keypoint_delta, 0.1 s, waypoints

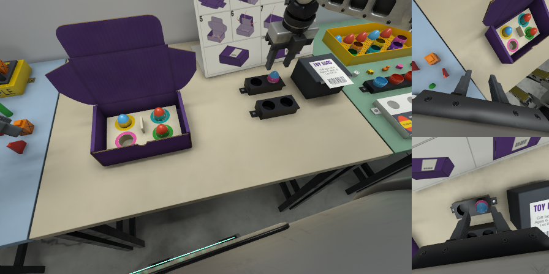R 212 385 504, -3 99 10, 97 0 23, 46. L -393 325 235, 30 93 21, 83 -14 -55, 40. Base. Head -17 57. Camera 475, 0 84 54, 100 0 0

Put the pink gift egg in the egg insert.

R500510499500500502500500503 L501499499499501502498501501 B500500500 E504497
